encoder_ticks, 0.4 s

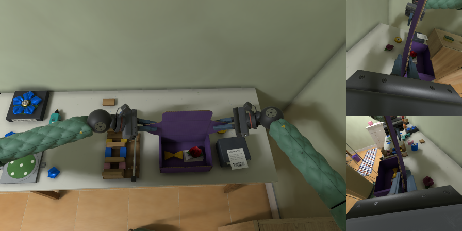R joints 36 54 -56 95 -49 64 -91, 683 -228 950, -17 91 -38, 98 18 0, 13. L joints 26 46 -57 117 -102 26 -35, 621 21 951, 28 -88 -37, -95 -30 1, 14. Torso joints 851. Base. Camera 248 -122 1786, 46 8 -88, 21 -98 2
2462,2667,1408,3130,1485,2780,1013,13,2349,2576,1397,3378,892,2348,1653,14,851,0,0,2048

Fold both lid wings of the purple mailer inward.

2408,2710,1422,3214,1467,2571,1093,13,2197,2488,1537,3428,479,2401,1984,14,851,0,0,2048
